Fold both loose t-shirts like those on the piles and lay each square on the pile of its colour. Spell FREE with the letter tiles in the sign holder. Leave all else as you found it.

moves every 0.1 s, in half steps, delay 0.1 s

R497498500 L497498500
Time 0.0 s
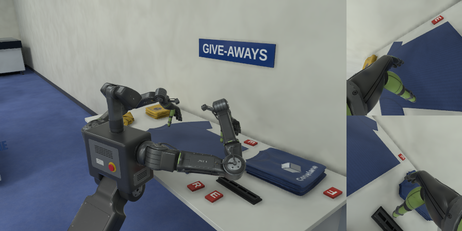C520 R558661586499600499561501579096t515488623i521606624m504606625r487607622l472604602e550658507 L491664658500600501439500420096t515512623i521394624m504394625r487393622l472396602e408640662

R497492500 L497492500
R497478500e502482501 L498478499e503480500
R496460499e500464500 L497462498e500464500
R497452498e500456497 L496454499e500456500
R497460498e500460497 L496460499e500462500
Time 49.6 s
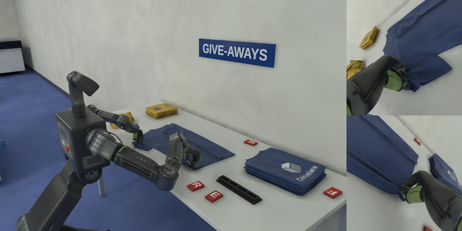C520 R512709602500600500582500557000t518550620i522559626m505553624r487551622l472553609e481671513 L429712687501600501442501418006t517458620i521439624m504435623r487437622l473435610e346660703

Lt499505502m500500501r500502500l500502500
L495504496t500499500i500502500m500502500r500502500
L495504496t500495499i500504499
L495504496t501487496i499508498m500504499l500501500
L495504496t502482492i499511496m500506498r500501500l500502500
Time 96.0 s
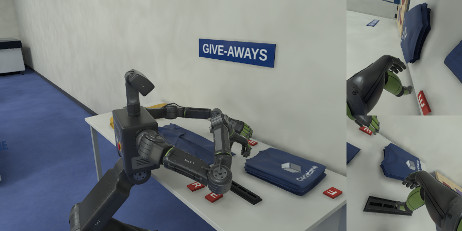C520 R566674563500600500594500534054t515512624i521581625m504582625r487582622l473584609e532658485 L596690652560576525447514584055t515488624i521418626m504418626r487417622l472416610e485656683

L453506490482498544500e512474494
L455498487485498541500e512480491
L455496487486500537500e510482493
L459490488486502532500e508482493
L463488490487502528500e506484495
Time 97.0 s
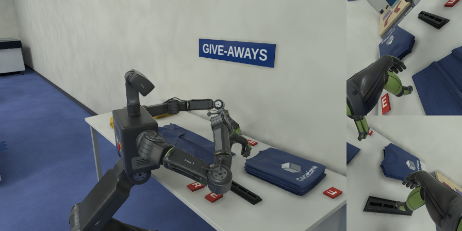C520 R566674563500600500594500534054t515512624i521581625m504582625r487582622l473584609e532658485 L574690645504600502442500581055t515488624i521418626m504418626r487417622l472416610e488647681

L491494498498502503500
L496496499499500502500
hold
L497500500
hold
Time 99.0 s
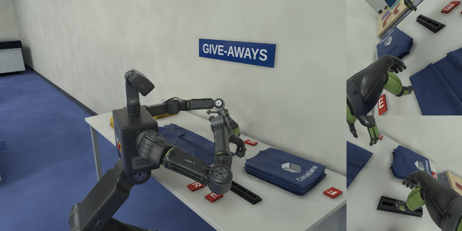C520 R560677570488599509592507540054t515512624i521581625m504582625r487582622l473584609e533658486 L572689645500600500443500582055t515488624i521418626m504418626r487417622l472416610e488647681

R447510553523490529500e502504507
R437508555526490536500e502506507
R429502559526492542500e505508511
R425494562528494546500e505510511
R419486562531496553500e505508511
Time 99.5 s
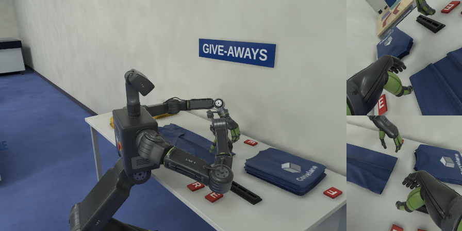C520 R543679586456585528582526551054t515512624i521581625m504582625r487582622l473584609e534659488 L572689645500600500443500582055t515488624i521418626m504418626r487417622l472416610e488646681

R417478558531498560500e503510512
R419464557530500564500e505506514
R423454555528504570500e505506514
R431444553528506577500e504510515
R445436551524510585500e504510515
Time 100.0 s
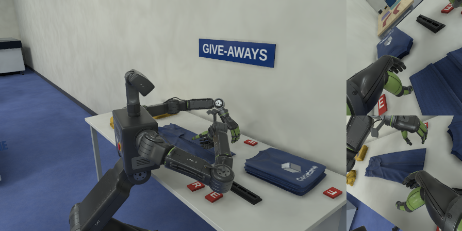C520 R520669602419536546559554561054t515512624i521581625m504582625r487582622l473584609e535661492 L572689645500600500443500582055t515488624i521418626m504418626r487417622l472416610e488647681

R462430549519514589500e505508516 L498498499
R480428545514518592500e504512515
R501430543511520597500e503514517
R522440544505522601500e504512518
R542456544499524603500e504512518
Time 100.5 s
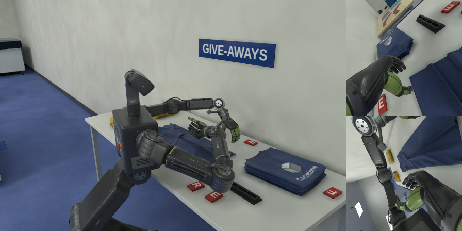C520 R515647616431459559511576564054t515512624i521581625m504582625r487582622l473584609e536664496 L573689645500600500443500582055t515488624i521418626m504418626r487417622l472416610e488646681

R560474544495526605500e503512520
R572496543490528604500e503512517
R580518539486530604500e503510520
R583538536481530603500e504506518
R582554530477530599500
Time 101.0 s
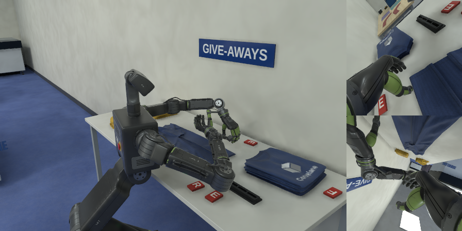C520 R537645628508433574456564563054t515512624i521581625m504582625r487582622l473584609e537666501 L573689645500600500443500582055t515488624i521418626m504418626r487417622l472416610e488646681

R575566523476530594500
R567572517475530588500
R556574511473530584500e510490520
R545570503472528579500e510488520
R531568498472526576500e510484520
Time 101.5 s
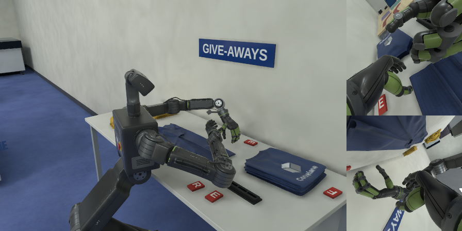C520 R558666633567486573433530568054t515512624i521581625m504582625r487582622l473584609e539665506 L573690645500600500443500582055t515488624i521418626m504418626r487417622l472416610e488646681

R520562493472524571500e510480520
R505554489471522566500e510478520
R493548485471520563500e510476520
R482540484472518559500e510476520
R471534481471514556500e509478519
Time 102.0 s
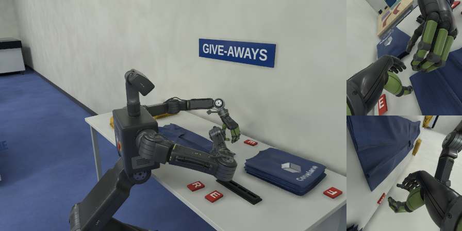C520 R561685630570549552437508577054t515512624i521581625m504582625r487582622l473584609e542661511 L573689645500600500443500582055t515488624i521418626m504418626r487417622l472416610e488646681

R463526480471510553500
R459518478473510550500
R455514477473508547500
R452506477474504543500
R452500477476504539500e505482514
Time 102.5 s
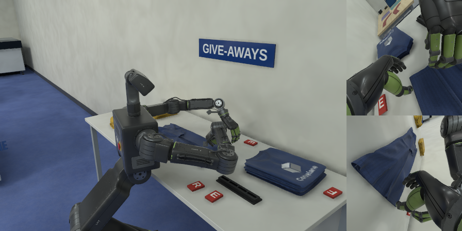C520 R550693623542586528443501582054t515512624i521581625m504582625r487582622l473584609e543656516 L573689645500600500443500582055t515488624i521418626m504418626r487417622l472416610e488646681

R455496477478502536500e505480511
R457492478479500532500e503484512
R460490480481500529500e503484512
R463488483485500524500
R467488484486500519500
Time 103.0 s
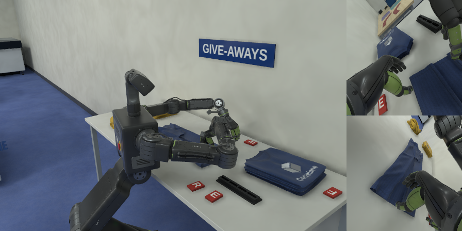C520 R537692616514599510444500583054t515512624i521581625m504582625r487582622l473584609e544651519 L573690645500600500443500582055t515488624i521418626m504418626r487417622l472416610e488646681

R473486485488498516500
R479490487489498515500
R484492491493498510500
R489494495495500506500
hold
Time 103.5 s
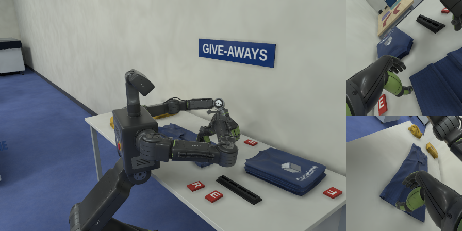C520 R531689613501600500443500582054t515512624i521581625m504582625r487582622l473584609e545649520 L573689645500600500443500582055t515488624i521418626m504418626r487417622l472416610e488646681

hold
R498498499
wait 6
R494522501 L499522494
R490544503e497518500 L500544490e505520494
R488552503e497522500 L500554490e503522492
R490546503e497520500 L500546493
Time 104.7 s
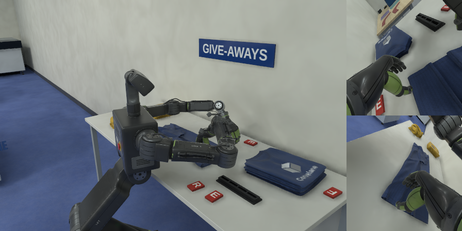C520 R530694613500600500443500582054t515512624i521581625m504582625r487582622l473584609e545651521 L573695644500600500443500582055t515488624i521418626m504418626r487417622l472416610e488649680

R492542501 L499540494
R494534501 L501532496
R497530500 L500526497
R498524499 L498522499
R498522499 L497518498
